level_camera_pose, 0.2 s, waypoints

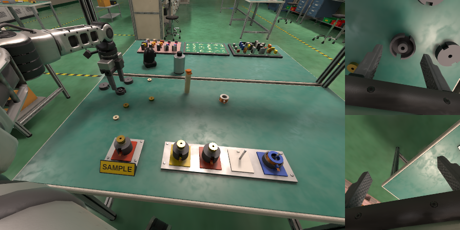R 469 121 -60, -1 100 0, -82 -1 58, 110. L -250 351 564, 0 100 0, 22 0 98, 64. Base. Head 24 45. Camera 403, 0 70 71, 100 0 0
R617530235499600500418499558110 L437588391500600500522500598064 B500500500 E500500

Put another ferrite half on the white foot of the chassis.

L438595391 E499500
